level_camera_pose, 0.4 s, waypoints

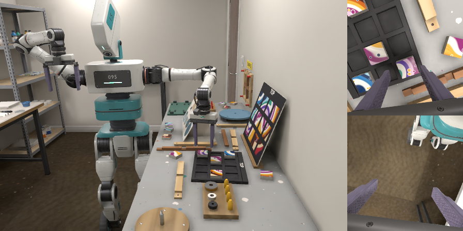R -558 265 1326, 0 100 0, 100 0 2, 128. L 133 558 1245, 1 100 0, -94 1 34, 70. Base. Camera 633, -1 31 95, 100 4 0
R360566582500600500600500502128 L533640561501600500406501534070 B500500500

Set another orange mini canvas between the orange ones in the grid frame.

R360566581 L497643565500600499423500564070
